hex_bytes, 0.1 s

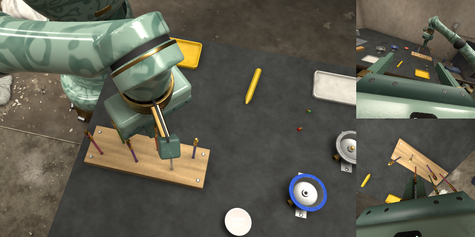R -38 485 196, 0 100 0, -83 0 -55, 7. L 151 386 624, -18 10 -98, -98 -6 18, 110. Camera 627, 0 92 40, 100 0 0

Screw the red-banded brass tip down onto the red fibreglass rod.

8057F78018027FFACEF57800800800800800800000
